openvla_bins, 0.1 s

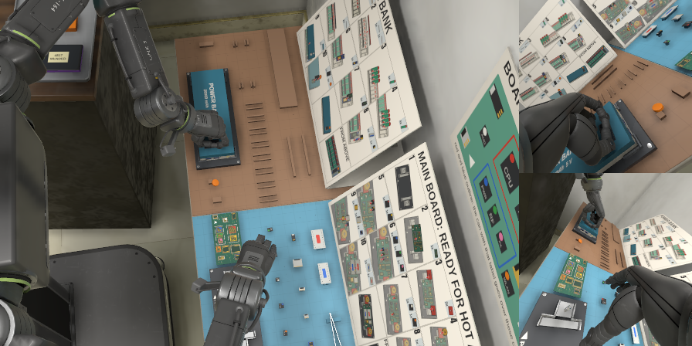R -21 185 1237, -1 39 92, 28 -88 38, 81, tips 13 -10 103, 18 89 104, 3 90 105, -10 90 102, -24 88 86. L -105 -62 1398, 0 40 91, -99 15 -7, 0, tips 15 -34 88, 18 -41 89, 5 -36 56, -8 -33 51, -18 -33 46. Base. Camera 2140, 1 -40 -92

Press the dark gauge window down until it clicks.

128 128 128 128 128 128 255 128 128 128 128 128 128 128 128 128 128 128 128 128 128 128 128 128 127 128 128 128 0 128 128 128 128 128 128 128 128 127 128 128 127 127 128 127 128 128 128
